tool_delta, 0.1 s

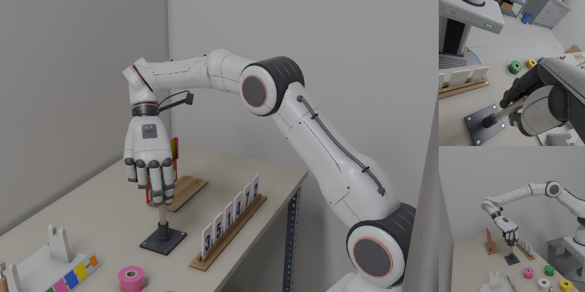R -138 638 1127, 1 100 0, 18 0 -98, 0, tips 7 59 173, 37 77 179, 10 78 180, -14 61 79, -31 59 72. Base. Camera 771, 0 41 91, 100 -1 0

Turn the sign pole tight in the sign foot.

R501498499500499486500t502497500i500502499m500503498r499500500l501500501 B500500500
